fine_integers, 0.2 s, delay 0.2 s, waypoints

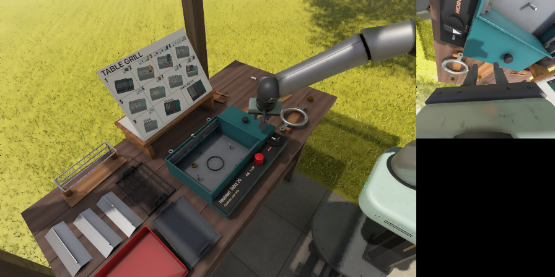R 564 181 159, 24 -36 -90, 85 53 1, 36. Base. Camera 259 778 775, 48 -46 -75, -74 -66 -7
56362,18069,15945,13200,23827,-2881,3569,0,0,0

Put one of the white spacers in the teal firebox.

51666,11515,13336,19971,24837,503,3869,7,-59,1
